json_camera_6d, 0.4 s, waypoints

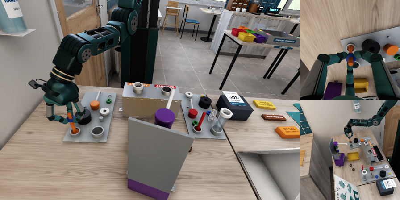R -281 63 533, -11 78 62, 64 -42 64, 20, tips 0 -16 150, 17 10 151, -17 10 152. Base. Camera 505, 10 -78 -62
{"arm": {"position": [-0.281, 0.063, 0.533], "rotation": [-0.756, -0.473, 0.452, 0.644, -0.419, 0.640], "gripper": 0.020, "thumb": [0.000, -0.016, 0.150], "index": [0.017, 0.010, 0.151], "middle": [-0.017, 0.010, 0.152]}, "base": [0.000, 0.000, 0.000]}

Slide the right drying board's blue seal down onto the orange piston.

{"arm": {"position": [-0.285, 0.105, 0.571], "rotation": [-0.756, -0.474, 0.451, 0.645, -0.426, 0.634], "gripper": 0.006, "thumb": [0.000, 0.002, 0.140], "index": [-0.011, -0.005, 0.133], "middle": [0.012, -0.005, 0.133]}, "base": [0.000, 0.000, 0.000]}
